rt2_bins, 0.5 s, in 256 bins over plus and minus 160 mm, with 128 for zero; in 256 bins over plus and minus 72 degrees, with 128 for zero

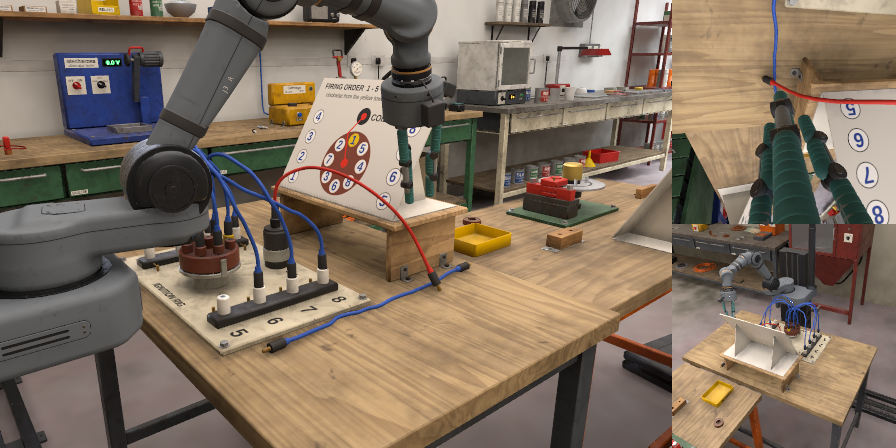R 656 -63 217, 24 15 -96, -72 69 -7, 33. Base. Camera -45 -748 446, 58 76 -29, 79 -61 -1

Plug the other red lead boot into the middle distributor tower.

0 145 119 76 131 142 78 189 128 128 128
